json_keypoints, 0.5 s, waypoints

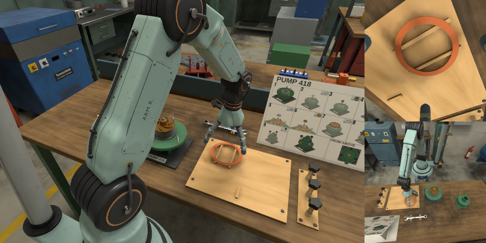R 424 -145 92, 0 1 -100, 51 -86 0, 142, tips 0 -82 147, 71 41 146, -71 41 147. Base. Camera -199 -261 653, 71 35 -61, 43 -90 -2
{"arm": {"points": [424.0, -145.6, 211.8, 382.9, -75.1, 92.1, 465.1, -214.8, 91.4], "thumb": [0.0, -81.9, 146.6], "index": [70.7, 40.9, 146.4], "middle": [-71.5, 41.4, 146.7]}, "base": [0.0, 0.0, 0.000]}

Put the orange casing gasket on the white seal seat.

{"arm": {"points": [425.5, -150.7, 166.0, 379.9, -84.5, 45.5, 472.0, -217.9, 46.5], "thumb": [0.0, -81.8, 146.6], "index": [71.3, 41.5, 146.9], "middle": [-71.4, 41.4, 146.8]}}
